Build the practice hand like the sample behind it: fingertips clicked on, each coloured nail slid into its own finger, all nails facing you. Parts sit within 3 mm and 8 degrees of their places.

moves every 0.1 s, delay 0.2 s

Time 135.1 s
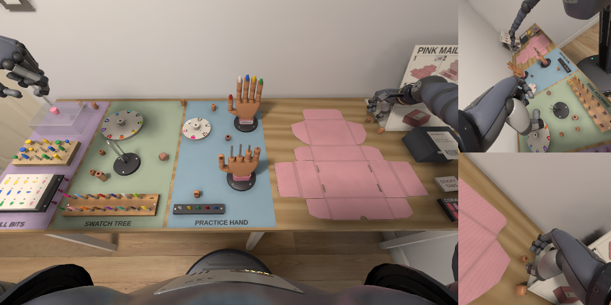C555 R644635391515599500499500600025t515527624i524567625m506567625r490540566l478539560e617564294 L398566331500600500400500490015t517474606i517432608m507456574r490460566l479461560e365549262 E500556

R499500501
hold
hold
hold
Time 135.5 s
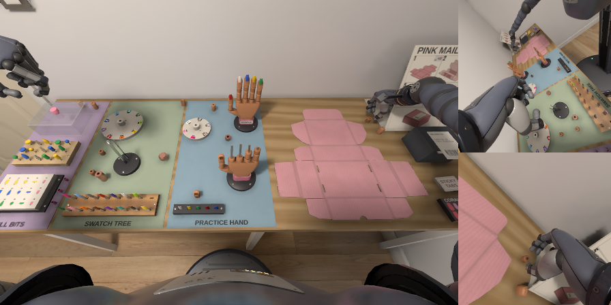C555 R644635391515599500499500600025t515527624i524567625m506567625r490540566l478539560e617564295 L398566331500600500400500490015t517474606i517432608m507456574r490460566l479461560e365549262 E500556

R499506499
R499513499t500503500i500497500m500497500
R499517500i500499500m500499500l501501499
R500515500i500498500m500498500l501500500
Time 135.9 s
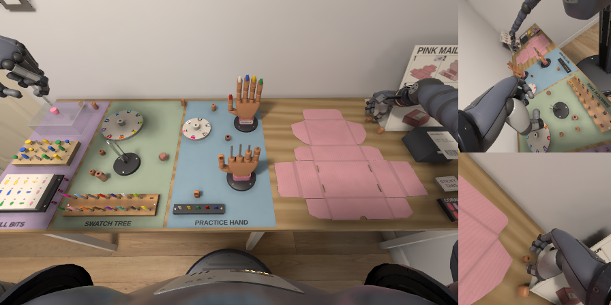C555 R644637391515599500499500600025t515527624i524567625m506567625r490540566l478539560e616565295 L398566331500600500400500490015t517474606i517432608m507456574r490460566l479461560e365549262 E500556

R500509500t500502500l500500499
Rt500504499i500498500m500497499r500500497l500500498
Rt500501500i499500500m500499500r501500500l500501500
Rt500503500i500499500m500498500r500500499l500500499
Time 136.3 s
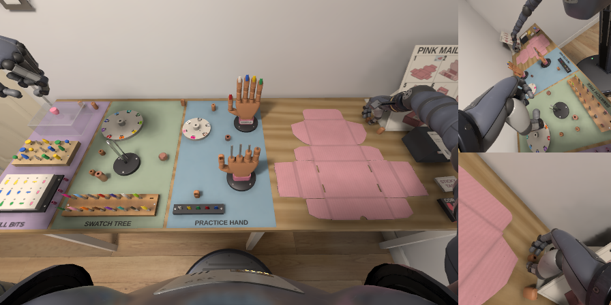C555 R644643391515599500499500600020t515530624i524565625m506565625r490540566l479539559e614569296 L398566331500600500400500490015t517474606i517432608m507456574r490460566l479461560e365549262 E500556

Ri500496501m500496501r500500502l500500501
Rt500503500i501496500
Rt500503500i500495500m500495500
Rt500502499i500499499m500499499
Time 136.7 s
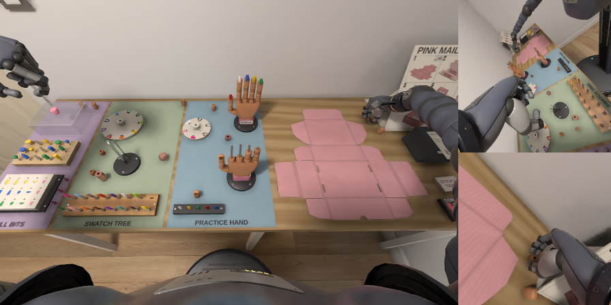C555 R644642391515599500499500600014t515533624i524562626m506562626r490540565l478539559e613569297 L398566331500600500400500490015t517474606i517432608m507456574r490460566l479461560e365549262 E500556

Rt500505498i499498499m500498498r500500497l501500498
hold
Rt500505499i500498500m500496499r500500497l501500497
Rr500500497
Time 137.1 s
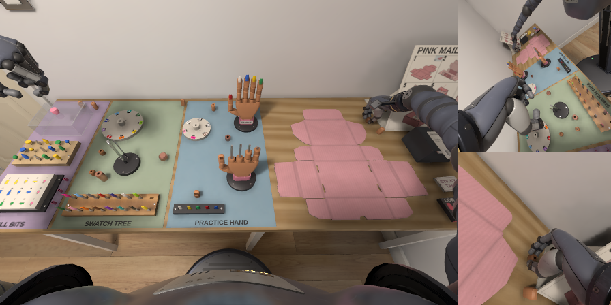C555 R644642391515599500499500600011t516534624i523559625m506561625r490540565l479539558e614569297 L398566331500600500400500490015t517474606i517432608m507456574r490460566l479461560e365549262 E500556

Rt499502500i500499500m500497499l500500498
Rr500501498l500501498
R500499500
R500493500t500504499
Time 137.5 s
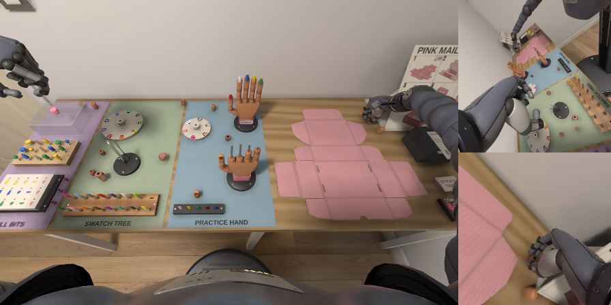C555 R644642391515599500499500600011t516533624i523558625m506561625r490540561l479539555e614569297 L398566331500600500400500490015t517474606i517432608m507456574r490460566l479461560e365549262 E500556

R500484500
R500474500e510478494
R498467499e513476492
R489467494e518473484
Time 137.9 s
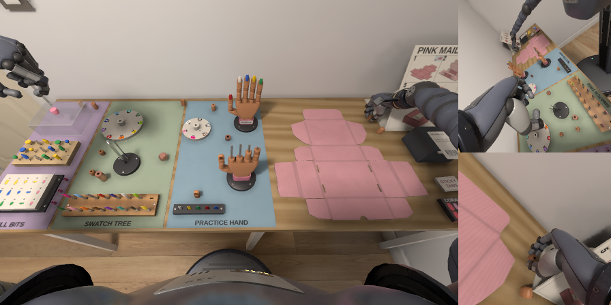C555 R644638391516599500499500600011t516533624i523558625m506561625r490541561l479540554e615567295 L398566331500600500400500490015t517474606i517432608m507456574r490460566l479461560e365549262 E500556

R477471488e522475478
R465476482e521475475
R455480477e519480474
R447482474
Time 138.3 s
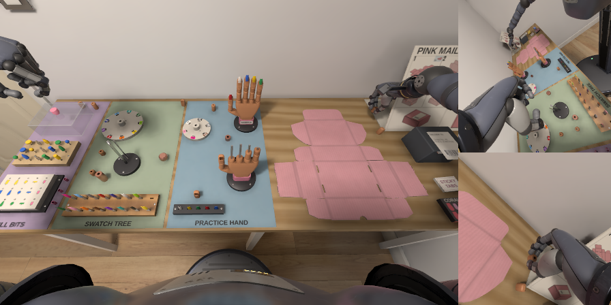C555 R635624387516599500499500600011t516534624i523558625m506561625r490541561l479540554e625553286 L398566331500600500400500490015t517474606i517432608m507456574r490460566l479461560e365549262 E500556

R444485472
R443484472t499505499i500499500m500497499
R443485472r500501499
R442485472e501493497
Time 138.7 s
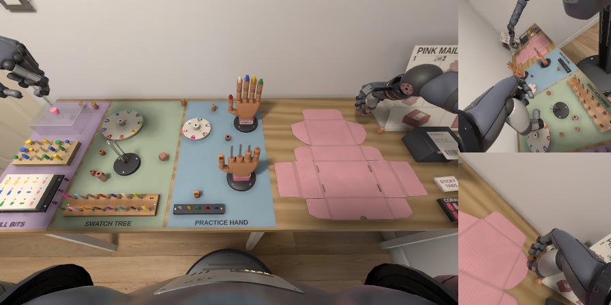C555 R614617376516599501499499600011t516534624i523558625m506561625r490541561l479540554e630549279 L398566331500600500400500490015t517474606i517432608m507456574r490460566l479461560e365549262 E500556

R442485472499500500500m500496499l500500499
R442484472
R442485472
R443485472e491492517
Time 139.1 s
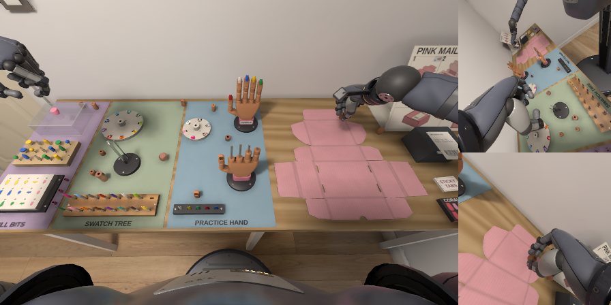C555 R590611364516599501499499600010t515534624i524558625m507561626r490542560l479540554e631546276 L398566331500600500400500490015t517474606i517432608m507456574r490460566l479461560e365549262 E500556

R443485472e486490523
R443484472e483491527
R443485472e477491532
R443484472e472487535
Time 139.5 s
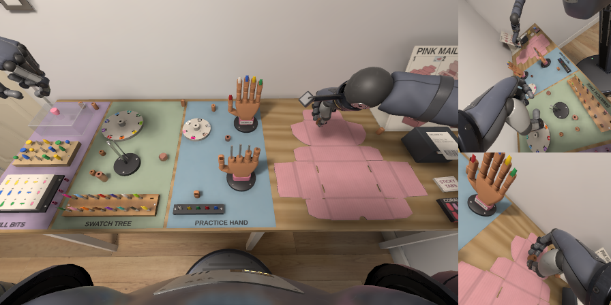C555 R565603352516599501499499600010t515534624i524558625m507561626r490542560l479540554e627543283 L398566331500600500400500491015t517474606i517432608m507456574r490460566l479461560e365549262 E500556

R444485472e466487537
R444484472e459486538
R444484472e453484537
R446485473e449485534
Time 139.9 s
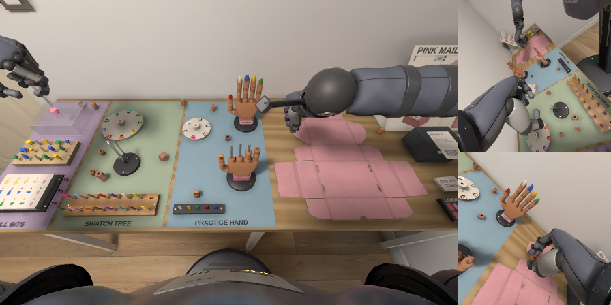C555 R537596338516599501499500600010t515534624i524558625m507561626r490542560l479540554e610537302 L398566331500600500400500490015t517474606i517432608m507456574r490460566l479461560e365549262 E500556

R450487475e448488529
R461491480e457491520
R474495487e470494512
R487500493t500504499r499500499
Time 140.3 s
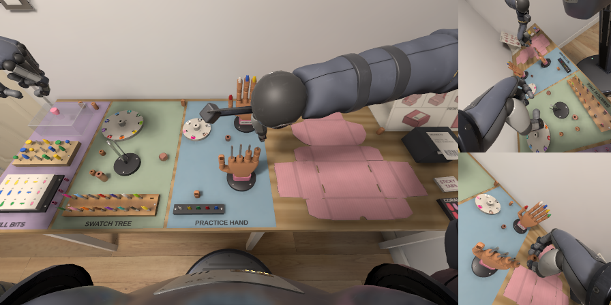C555 R518591328516599501499500600010t515534624i524558625m507561626r490542560l479540554e593532312 L398566331500600500400500490015t517474606i517432608m507456574r490460566l479461560e365549262 E500556

R496505498t500503499r499500500
R501507500l500500501
R501504501
R500502500m499497499r500500501
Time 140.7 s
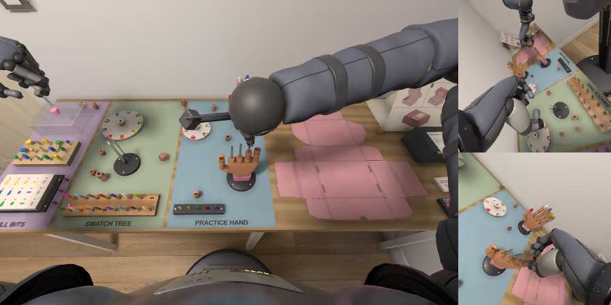C555 R513591325516599500499500600011t516534624i523558625m507561626r490542559l478540553e584531316 L398566331500600500400500490015t517474606i517432608m507456574r490460566l479461560e365549262 E500556

hold
hold
hold
hold
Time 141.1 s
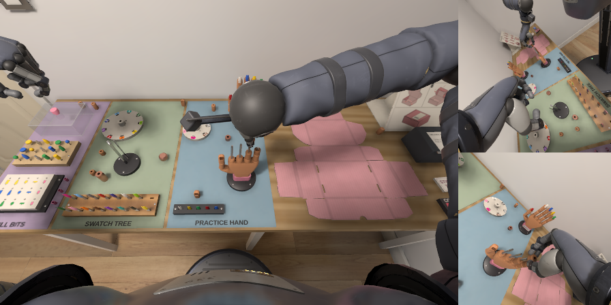C555 R513592325516599500499500600011t516534624i523558625m506560626r490542560l478540554e584532316 L398566331500600500400500490015t517474606i517432608m507456574r490460566l479461560e365549262 E500556

R499503500
R499506500501500500500
R499508500
R500509500
R500512500
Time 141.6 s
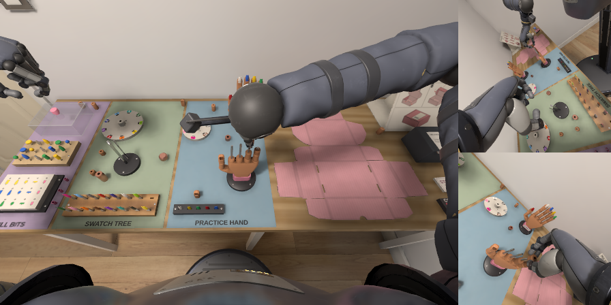C555 R513593325516599501499500600011t516534624i523558625m506560626r490542560l478540554e584533316 L398566331500600500400500490015t517474606i517432608m507456574r490460566l479461560e365549262 E500556

R500515500
R501514500
R501510500
hold
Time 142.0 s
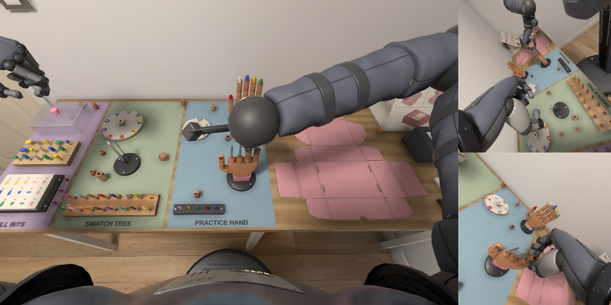C555 R513600325516599501499499600011t516534624i523558625m506560626r490542560l478540554e583537317 L398566331500600500400500490015t517474606i517432608m507456574r490460566l479461560e365549262 E500556

R500502499
hold
R500500500
Rt500503500m500498499
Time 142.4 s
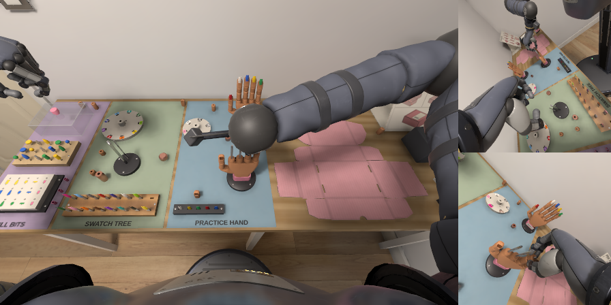C555 R513601325516599501499499600011t516534624i523558625m506560626r490542560l478540554e583538318 L398566331500600500400500490015t517474606i517432608m507456574r490460566l479461560e365549262 E500556

Rt500501500m500499500
Rt500499500i500501500m500501500
Rt500498500i500503500m500502500
Rt500497500i500504500m500504500
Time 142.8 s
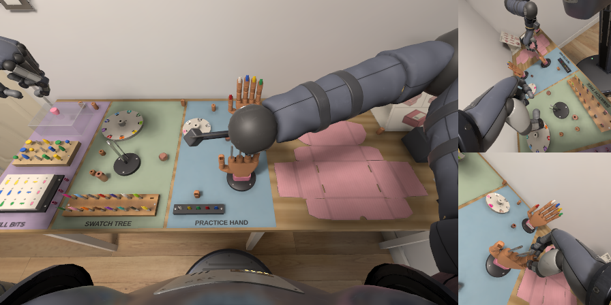C555 R513601325516599501499499600011t516533625i523558625m506561626r490542560l478540554e583538317 L398566331500600500400500490015t517474606i517432608m507456574r490460566l479461560e365549262 E500556

Rt500496500i500504500m500504500
Ri500504500r500500502l500500502
Ri500503500
Rm500500499r500500502l500500502
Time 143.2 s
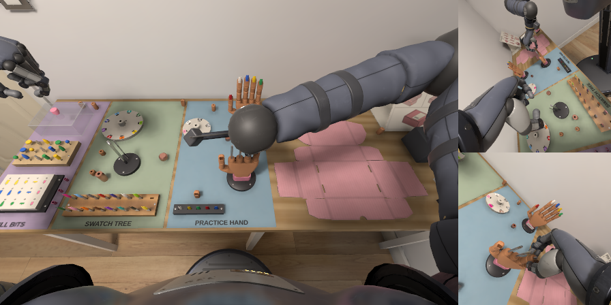C555 R513601325516599501499499600019t516529625i523562625m506565626r490542560l478540555e583538318 L398566331500600500400500490015t517474606i517432608m507456574r490460566l479461560e365549262 E500556

Rr500500502l500500502
R501499500r500500502
R501492500t499500500
R500485500r500499501l501500501
R500482500r500499501
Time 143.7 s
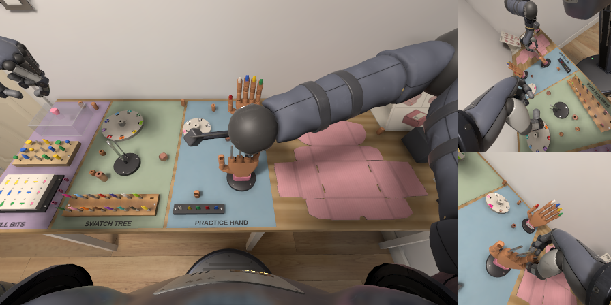C555 R513601325516599501499499600021t516528625i523565625m506565625r490542564l478540558e583538317 L398566331500600500400500490015t517474606i517432608m507456574r490460566l479461560e365549262 E500556

R500483500e502487497
R500489500r500499501l500499501
hold
hold
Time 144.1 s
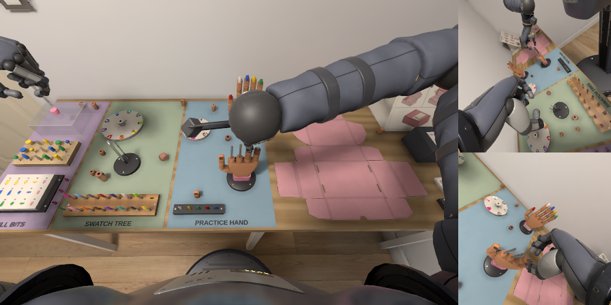C555 R513594325516599501499499600021t515528625i523565625m506565625r490541565l478540558e584534316 L398566331500600500400500490015t517474606i517432608m507456574r490460566l479461560e365549262 E500556

Rl501500500
Ri500501500
Rt500496501i500507502m500497498
Rt500484502i498520503m499485486
Rt500470501i496532501m500477467
Rt500466498i495532497m501482460
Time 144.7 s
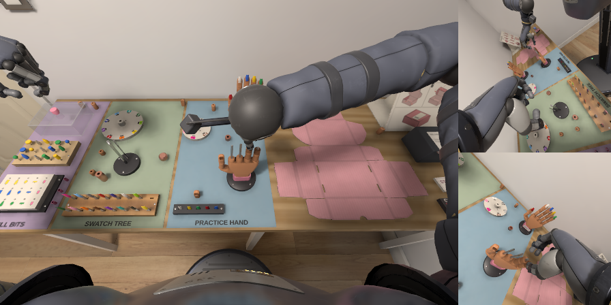C555 R513593325516599501499499600023t515528625i524567626m506565625r490540566l479539559e584533316 L398566331500600500400500490015t517474606i517432608m507456574r490460566l479461560e365549262 E500556

Rt501475496i494520495m501493469
Ri495509497
Rm500500494
Rm500501496
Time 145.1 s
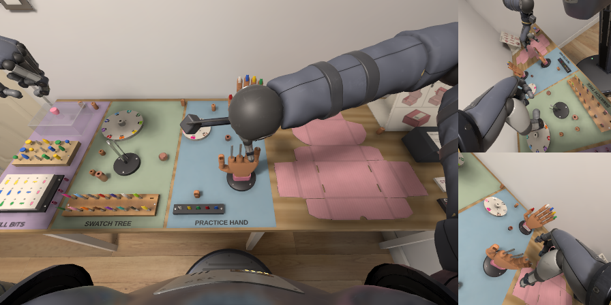C555 R513593325516599501499499600064t515493625i518602625m506542583r490540566l479539559e584533316 L398566331500600500400500490015t517474606i517432608m507456574r490460566l479461560e365549262 E500556

Rm500501496
hold
hold
R507501502t500505502i500498501
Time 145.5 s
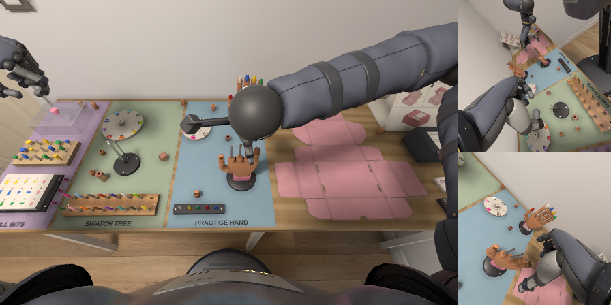C555 R513593325516599501499499600071t515488623i515605624m506543575r490540566l479539559e584533316 L398566331500600500400500490015t517474606i517432608m507456574r490460566l479461560e365549262 E500556

R516503506500499499500t500510502i500491502
R530507511500498497500t500508502i500497501
R543509515501497496500t500509501i500496501m500500497r500500498l500500498
R551510518501497496500t500504500i500494500m500501500r500500501l500500501e547505473
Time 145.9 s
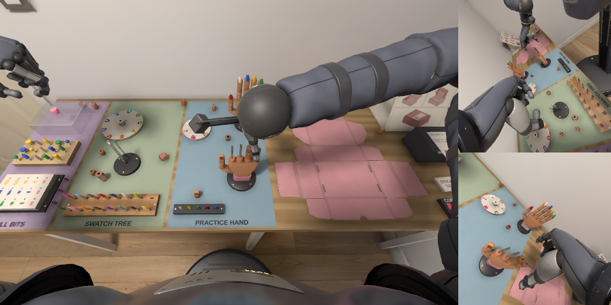C555 R518594327517599501498499600061t515495625i515599626m506543574r490540566l479539559e588533315 L398566331500600500400500490015t517474606i517432608m507456574r490460566l479461560e365549262 E500556

R555511520500497495500t500507498i500489498m500500501r500500501l500500501e547505468
R556511520500497494500t500508492i500490494e545507465
R556511521501497494500t500510488i500489487e542510463
R557511522501496495500t500511484i500490484e538509460
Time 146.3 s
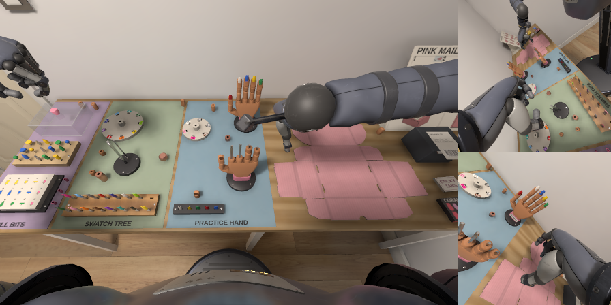C555 R540599336524597502493499600048t516503624i515590625m506544574r490540566l479539560e607536304 L398566331500600500400500490015t517474606i517432608m507456574r490460566l479461560e365549262 E500556

R559512522501496495500t500506496i500497498m500500499r500500499l500500499e534509459
R560512521501497494500t499500499i500500497m500501500r501500500l501500500e529510461
R559512521501497494500t500504496i501495496m501500500r501500500e523509465
R559513522501497494500t500503497i500500499m500500501r500500501
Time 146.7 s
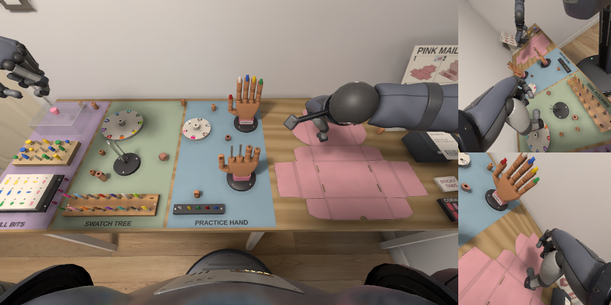C555 R565604345532595505488499599032t516515612i515581614m506543574r490540566l478539559e624540287 L398566331500600500400500490015t517474606i517432608m507456574r490460566l479461560e365549262 E500556

R559513522501496494500i500500501m500500498r499500498l500500498
R559513522501496494500t501502498i501496498m499500500r499500500l499500500
R560512522501497494500t501508497i501490496
R560512522502497495500i501492497m500500501r500500501l500500501
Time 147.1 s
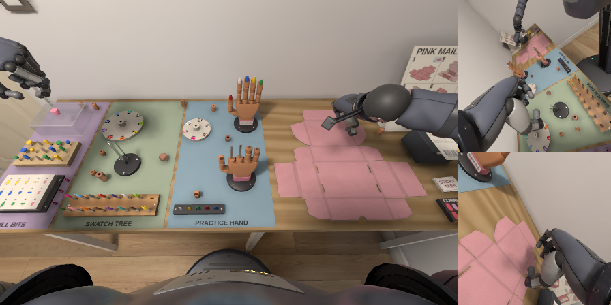C555 R592610355540592507482500598029t516517609i515579612m506544573r490540565l479539559e632545274 L398567331500600500400500490015t517474606i517432608m507456574r490460566l479461560e365549261 E500556

R559512522502496495500t500502498i500499498e503502492 Le499500500
R559512521501496494500t500501499i500499499m501500497r500501498l501500498e501500496
R558511522502496494500t500499500i500498500m501500500r500501500l501500500e499501502
R558513522502497494500t500502501m500500501r500500501
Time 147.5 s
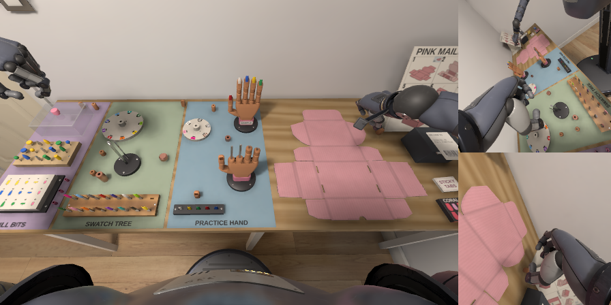C555 R618616365546588511477500597019t517523606i517571607m506544574r490540566l478539559e635547268 L398566331500600501400500490015t517474606i517432608m507456574r490460566l479461560e365549261 E500556

R557515521502497495500t500501500i500498500m500500501r500500501
R548520517501497496500m500500501
R536524514501498496500t500501499i500498499m500500499r500500499
R520529508t501501500i500501500m500500501r500499500
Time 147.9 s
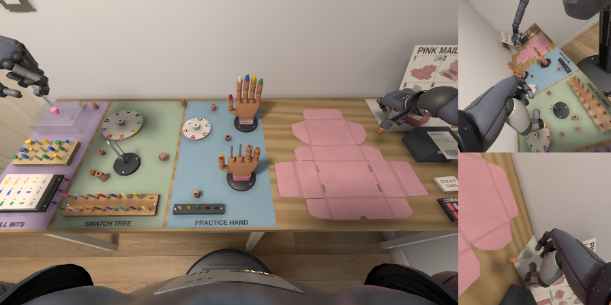C555 R644621374553584515472500596016t517525606i517568608m506544574r490540566l479539559e633547271 L398566331500600501400500490015t517474606i517432608m507456574r490460566l479461560e365549262 E500556

R507532503i500501500r500500501
R501525501m500500501
R499517500
R499510500
